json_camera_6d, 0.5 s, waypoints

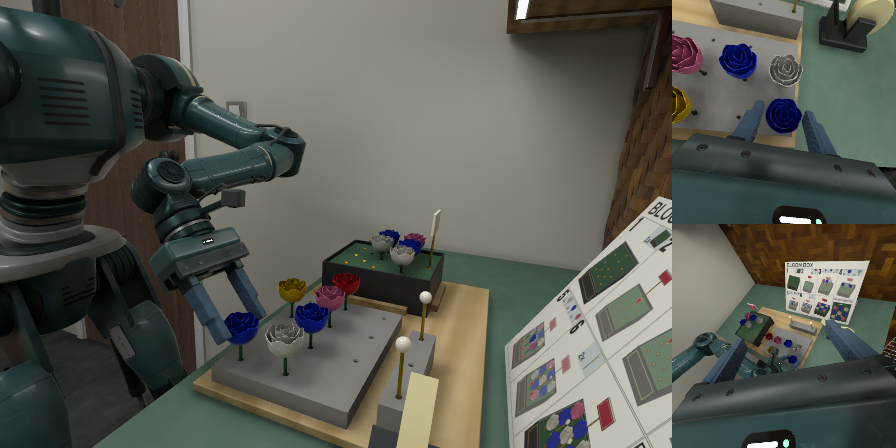R -193 -247 274, 80 45 39, 24 35 -91, 110. L -122 123 465, 54 83 -13, -48 17 -86, 54. Base. Camera 322, 4 -97 -23
{"right": {"position": [-0.193, -0.247, 0.274], "rotation": [0.546, -0.820, -0.170, 0.242, 0.349, -0.905], "gripper": 0.110}, "left": {"position": [-0.122, 0.123, 0.465], "rotation": [0.696, -0.524, -0.490, -0.477, 0.173, -0.862], "gripper": 0.054}, "base": [0.000, 0.000, 0.000]}

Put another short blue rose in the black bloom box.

{"right": {"position": [-0.193, -0.247, 0.274], "rotation": [0.546, -0.820, -0.170, 0.242, 0.349, -0.905], "gripper": 0.110}, "left": {"position": [-0.122, 0.123, 0.465], "rotation": [0.694, -0.523, -0.495, -0.477, 0.182, -0.860], "gripper": 0.037}, "base": [0.000, 0.000, 0.000]}
